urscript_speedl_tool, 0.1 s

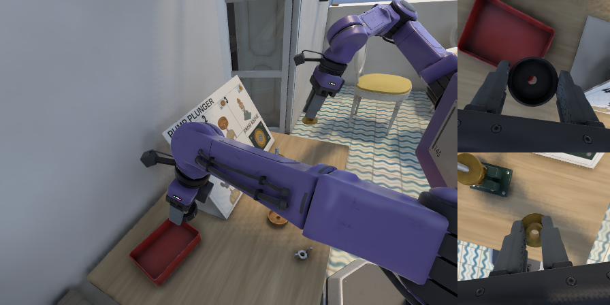R 212 339 619, -31 95 2, 6 0 100, 21. L -146 411 345, -36 92 15, 38 0 92, 57. Base. Camera 547, -6 60 80, 100 10 0

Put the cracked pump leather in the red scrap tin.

speedl(in_tool([0.000, 0.000, 0.000, 0.00, 0.00, 0.00]), a=5) # right
rq_move(255) # right
speedl(in_tool([0.061, -0.099, 0.169, 0.09, 0.02, -0.21]), a=5) # left
rq_move(127) # left
set_base([0.000, 0.000, 0.00])
